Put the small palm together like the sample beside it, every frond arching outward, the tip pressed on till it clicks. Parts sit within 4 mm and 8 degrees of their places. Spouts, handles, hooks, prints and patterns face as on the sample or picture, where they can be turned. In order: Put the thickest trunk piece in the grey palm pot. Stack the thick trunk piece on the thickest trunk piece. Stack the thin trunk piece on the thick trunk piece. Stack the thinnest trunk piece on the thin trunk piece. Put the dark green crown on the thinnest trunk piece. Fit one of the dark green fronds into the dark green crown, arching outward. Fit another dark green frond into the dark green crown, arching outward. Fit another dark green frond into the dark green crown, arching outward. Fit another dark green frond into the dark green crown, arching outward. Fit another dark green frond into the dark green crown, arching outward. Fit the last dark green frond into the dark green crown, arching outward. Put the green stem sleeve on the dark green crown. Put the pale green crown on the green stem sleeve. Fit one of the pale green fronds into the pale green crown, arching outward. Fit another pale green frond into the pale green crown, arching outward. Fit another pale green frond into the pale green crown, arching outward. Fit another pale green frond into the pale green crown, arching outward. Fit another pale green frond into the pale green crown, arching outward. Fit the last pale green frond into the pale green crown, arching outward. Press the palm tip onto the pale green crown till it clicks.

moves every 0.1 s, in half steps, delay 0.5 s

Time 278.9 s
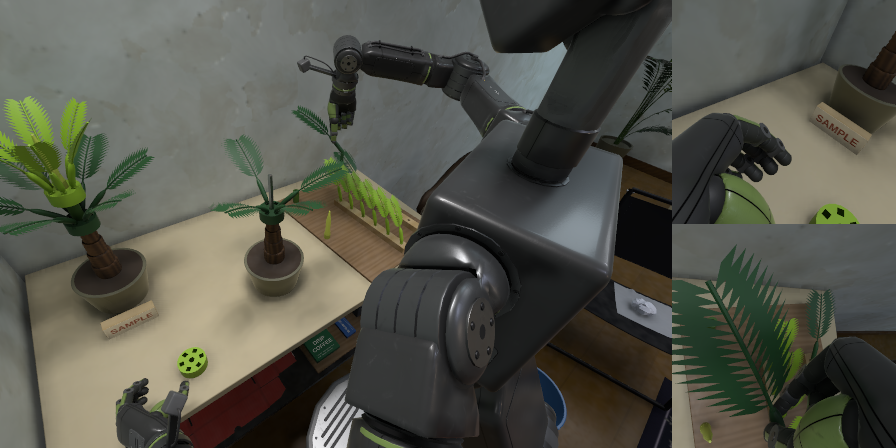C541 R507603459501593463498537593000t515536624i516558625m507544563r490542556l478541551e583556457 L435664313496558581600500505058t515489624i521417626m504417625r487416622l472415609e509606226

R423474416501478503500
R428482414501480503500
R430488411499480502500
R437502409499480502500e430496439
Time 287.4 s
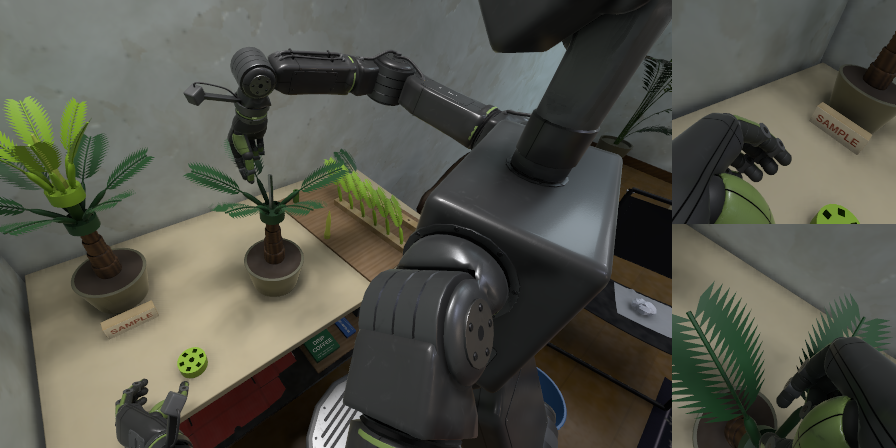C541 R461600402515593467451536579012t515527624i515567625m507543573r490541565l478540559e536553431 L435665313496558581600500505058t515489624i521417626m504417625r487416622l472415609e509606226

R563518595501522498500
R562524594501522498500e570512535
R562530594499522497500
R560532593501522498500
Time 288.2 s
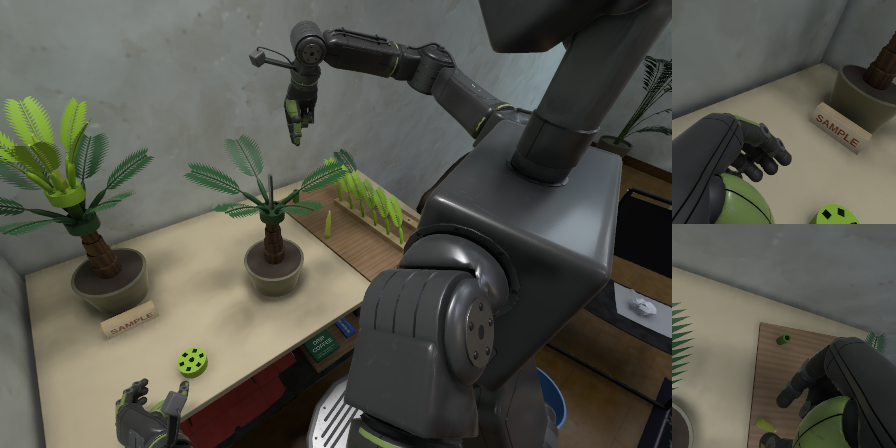C541 R485596439507593464475537590012t515528624i515567625m507543574r490540566l479539560e563552451 L435665313496558581600500505058t515489624i521417626m504417625r487416622l472415609e509606226

R555552585501522498500
R555558585501522498500
R554560582500522500500
R553562580500522500500
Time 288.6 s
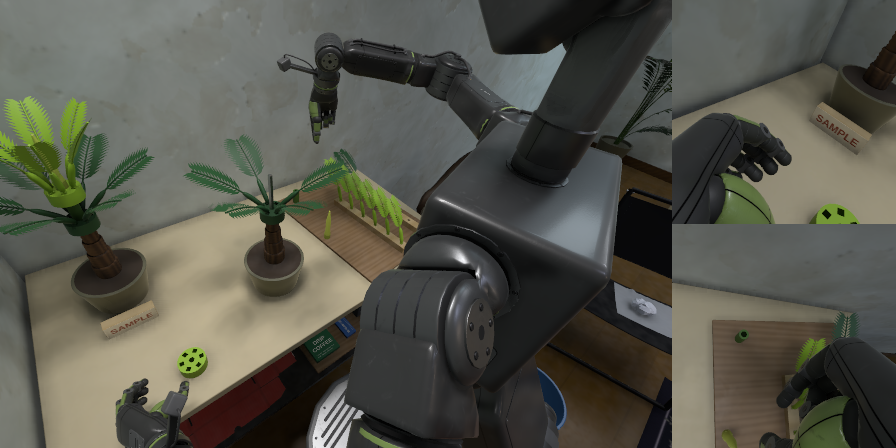C541 R498604459502593463491537592012t515528624i515567625m507543574r490540566l479539560e576557455 L435664313496558581600500505058t515489624i521417626m504417625r487416622l472415609e509606226

R553564578500522500500e514518502
R553568573501522498500
R553570569501524498500
R554574567500522500500
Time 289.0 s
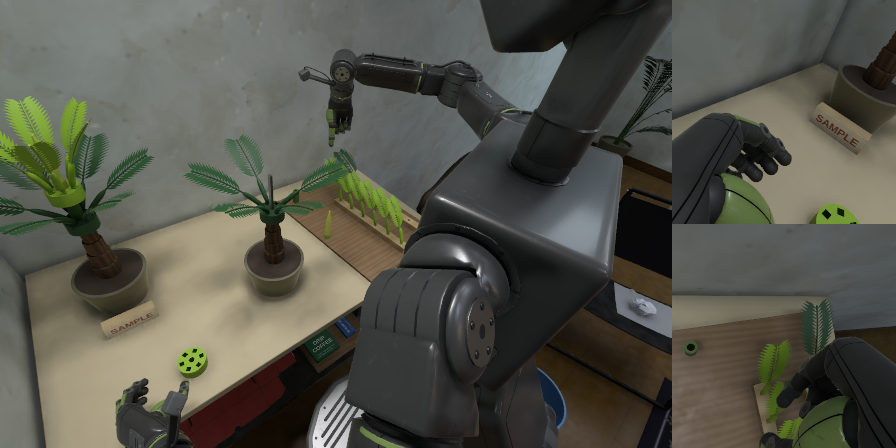C541 R509617479497593463507538592012t515528624i515567625m507543574r490540566l479539560e585562457 L435664313496558581600500505058t515489624i521417626m504417625r487416622l472415609e509606226

R551576564500520500500
R548576556500518500500
R543572542501512498500
R535560530503508499500
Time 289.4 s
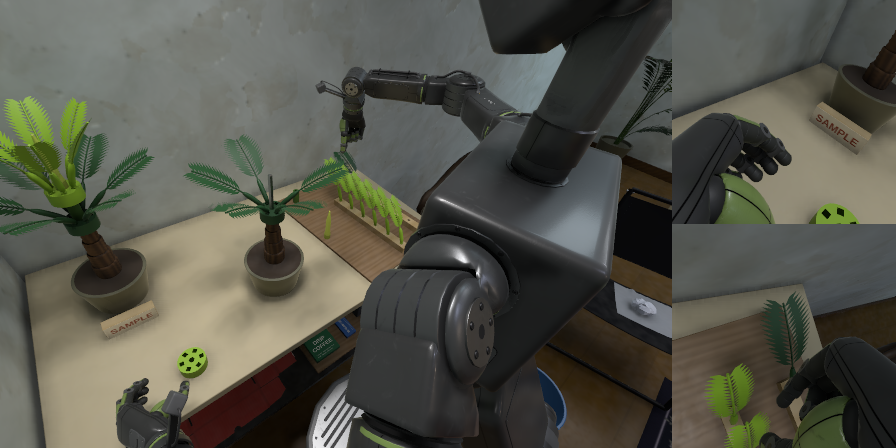C541 R519629494492592463521538590012t515528624i515567625m507543574r490540566l479539560e588567457 L435665313496558581600500505058t515489624i521417626m504417625r487416622l472415609e509606226

R524542519
R516528509502502501500
R508514501
hold
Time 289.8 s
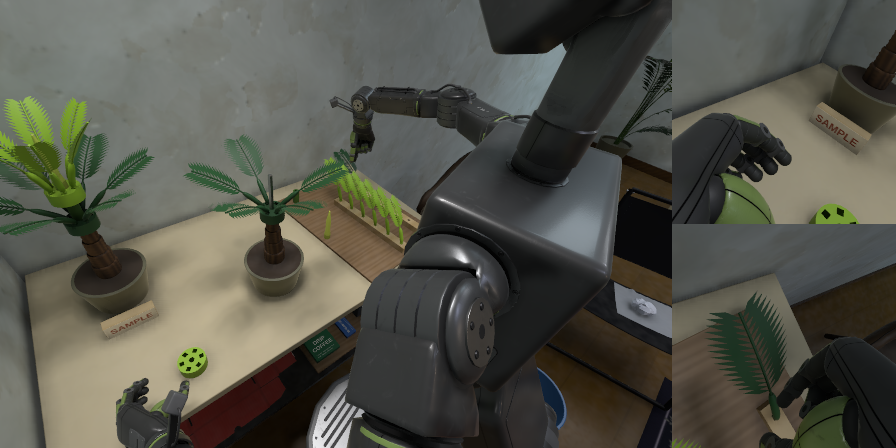C541 R532649510486592463537539584012t515528624i515567625m507543574r490540566l479539560e586576456 L435664313496558581600500505058t515489624i521417626m504417625r487416622l472415609e508606226

hold
hold
hold
hold
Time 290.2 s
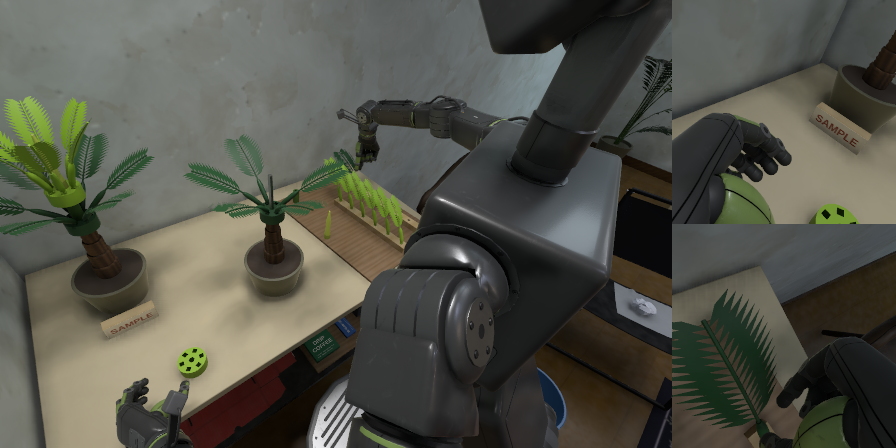C541 R538660515485592465540538583012t515528624i515567625m507543574r490540566l479539560e583582455 L435664313496558581600500505058t515489624i521417626m504417625r487416622l472415609e509606226

hold
R499498497
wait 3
R503506493
R506514487500502500500
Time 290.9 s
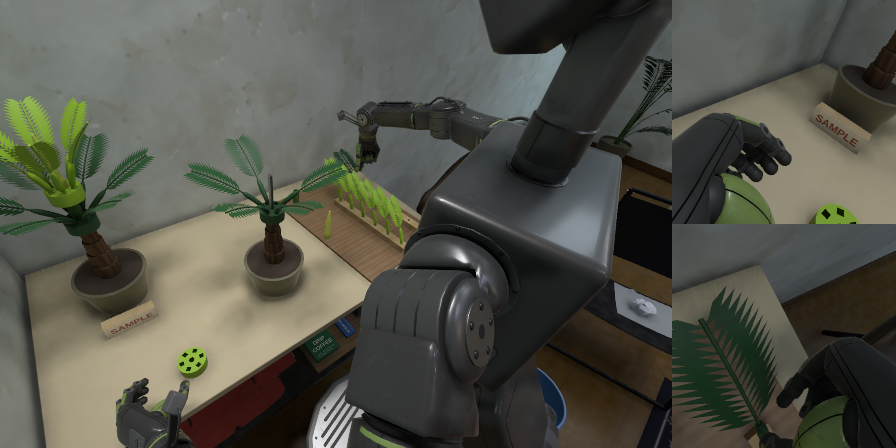C541 R538660515485592465540538583012t515528624i515567625m507543574r490540566l479539560e583582455 L435664313496558581600500505058t515489624i521417626m504417625r487416622l472415609e509606226

R506522485
R501524487
R500520491
R500516491
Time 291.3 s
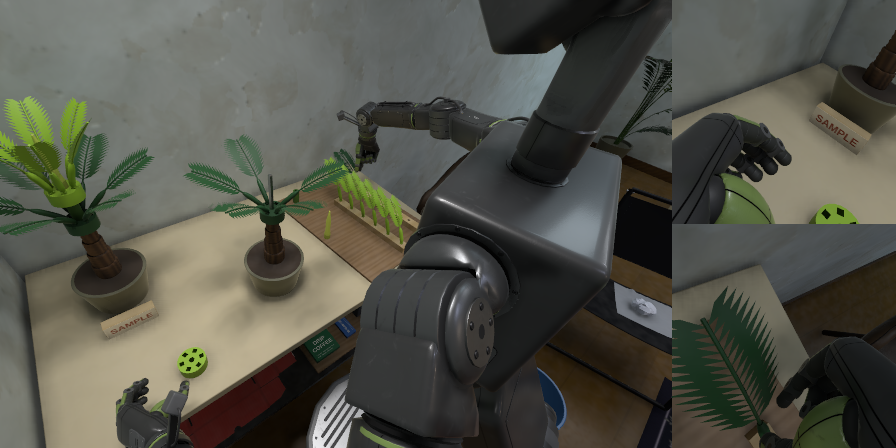C541 R538660515485592465540538583012t515528624i515567625m507543574r490540566l479539560e583582455 L435664313496558581600500505058t515489624i521417626m504417625r487416622l472415609e509606226

hold
R499500497
hold
hold
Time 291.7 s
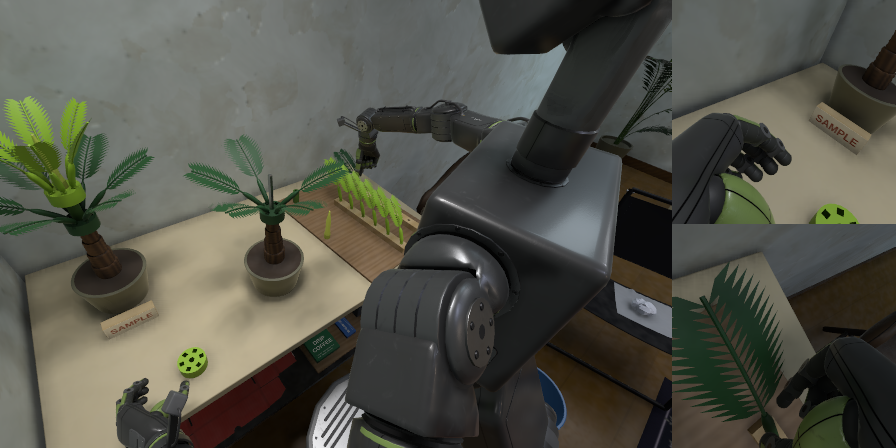C541 R538665512485592465541538583012t515528624i515567625m507543574r490540566l479539560e584584455 L435664313496558581600500505058t515489624i521417626m504417625r487416622l472415609e509606226

Rt500505500i500496500
hold
Rt500505500
Rt500504500i500496500
Rt500504500i500496500
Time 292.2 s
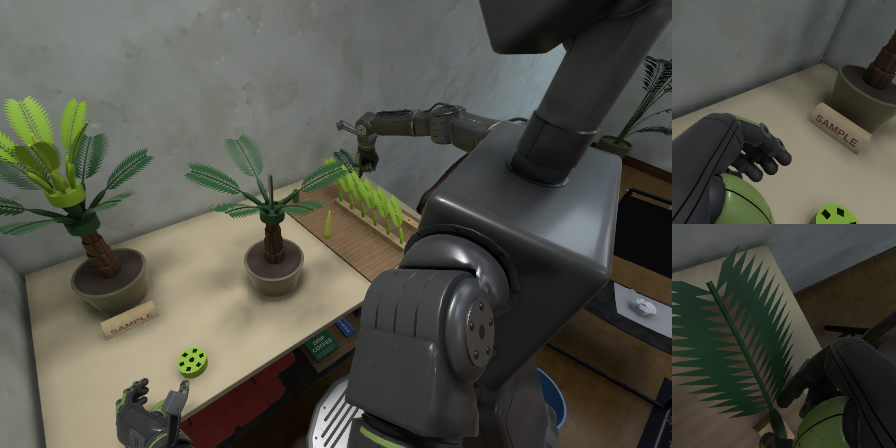C541 R538667511485592465541538583012t515528624i515567625m507543574r490540566l479539560e584585454 L435664313496558581600500505058t515489624i521417626m504417625r487416622l472415609e508606226

Rt500504500
Rt500505500i501496500
Rt500499500i501496500
Rt500504499i500497499l500500499
